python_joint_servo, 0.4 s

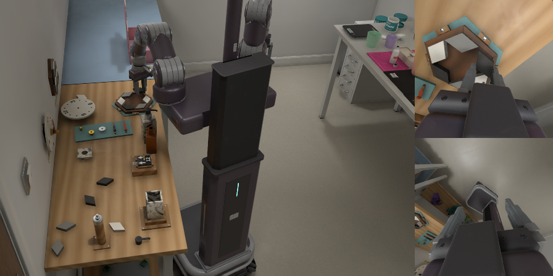R joints 44 11 11 136 0 22 -1, 246 -366 276, 0 0 -100, -68 -73 0, 94. L joints -8 59 43 38 0 41 19, 541 121 55, -1 0 -100, 20 -98 0, 35. Torso joints 824. Base. Camera -1233 799 1336, 65 -40 -64, -49 -87 5
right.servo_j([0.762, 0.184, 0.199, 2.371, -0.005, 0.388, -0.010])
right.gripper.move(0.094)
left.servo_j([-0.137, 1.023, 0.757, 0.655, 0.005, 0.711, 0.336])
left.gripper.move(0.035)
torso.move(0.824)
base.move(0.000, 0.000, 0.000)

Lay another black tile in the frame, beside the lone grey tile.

left.servo_j([-0.140, 1.023, 0.764, 0.658, -0.007, 0.698, 0.348])
left.gripper.move(0.027)
